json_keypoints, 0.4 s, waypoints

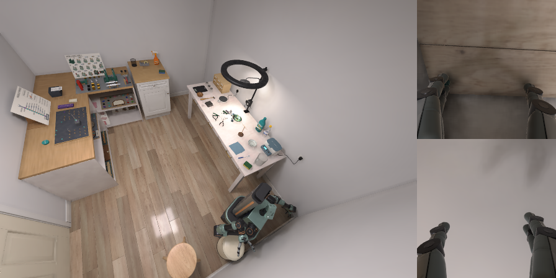R 102 -430 742, 79 -46 -39, 52 85 5, 126, tips 0 -75 146, 12 74 147, -12 74 147. L 440 593 18, 2 10 -100, -95 32 1, 126, tips 0 75 146, 12 -74 147, -12 -74 147. Base. Camera -302 -831 2374, -33 51 -80, 71 69 14
{"right": {"points": [7.0, -374.3, 789.3, 64.2, -492.0, 738.3, 140.5, -367.7, 746.1], "thumb": [0.0, -74.9, 145.6], "index": [11.5, 73.6, 146.7], "middle": [-11.5, 73.6, 146.7]}, "left": {"points": [436.9, 581.3, 137.4, 370.7, 616.6, 18.6, 508.9, 569.2, 17.4], "thumb": [0.0, 75.1, 145.6], "index": [11.5, -74.4, 146.7], "middle": [-11.5, -74.2, 146.8]}, "base": [0.0, 0.0, 0.000]}

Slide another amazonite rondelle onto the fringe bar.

{"right": {"points": [7.5, -374.9, 789.5, 64.6, -492.7, 738.5, 141.0, -368.3, 746.2]}, "left": {"points": [416.6, 580.1, 136.6, 350.2, 615.6, 18.2, 487.7, 568.4, 16.2], "thumb": [0.0, 75.0, 145.7], "index": [11.5, -73.7, 146.3], "middle": [-11.5, -71.9, 147.1]}, "base": [0.1, -0.1, 0.000]}
